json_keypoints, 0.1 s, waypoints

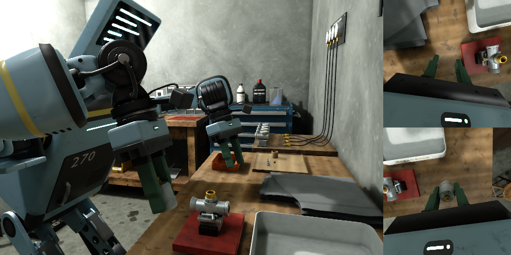R 566 -323 199, 32 -5 -94, 17 -98 11, 34. L 576 71 140, 34 -13 -93, -32 -95 1, 40. Base. Camera 760 -640 376, -40 90 -18, 91 40 -3
{"right": {"points": [527.5, -316.3, 312.7, 561.7, -296.3, 196.2, 571.0, -349.2, 202.4]}, "left": {"points": [535.5, 85.8, 251.6, 566.6, 42.3, 140.1, 585.9, 98.9, 139.4]}, "base": [0.0, 0.0, 0.000]}

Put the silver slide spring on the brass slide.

{"right": {"points": [528.1, -315.7, 313.8, 562.5, -300.7, 197.7, 570.6, -343.7, 202.9]}, "left": {"points": [543.5, 184.5, 251.5, 578.5, 144.0, 140.1, 592.7, 202.2, 139.5]}, "base": [-0.1, -0.5, 0.000]}
